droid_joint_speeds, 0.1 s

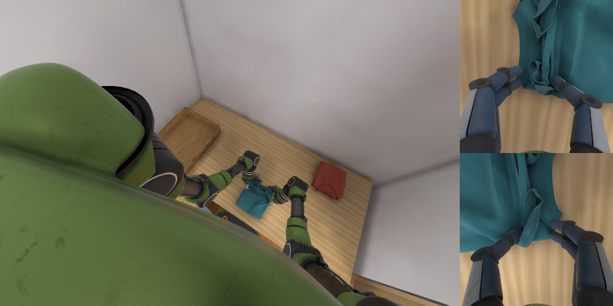R joints -14 4 66 22 -101 5, 397 -65 34, 10 30 -95, 99 -1 10, 44, tips 0 -31 145, 12 30 147, -12 30 147. L joints -13 5 65 21 -101 3, 400 66 35, 10 -31 -95, -99 2 -11, 45, tips 0 31 145, 12 -30 147, -12 -30 147. Torso joints 835. Base. Camera 86 35 1021, 38 25 -89, 55 -84 0

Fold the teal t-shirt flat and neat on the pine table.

[-0.01, -0.15, 0.22, -0.04, 0.20, -0.05, 0.63, 0.000, 0.000, 0.000, 0.000, 0.000, 0.000, 0.000, -0.010, 0.001, -0.02, -0.09, 0.15, -0.04, 0.13, -0.01, 0.63, 0.000, 0.000, 0.000, 0.000, 0.000, 0.000, 0.000, 0.000, 0.000, 0.000, 0.000, 0.000, 0.00]
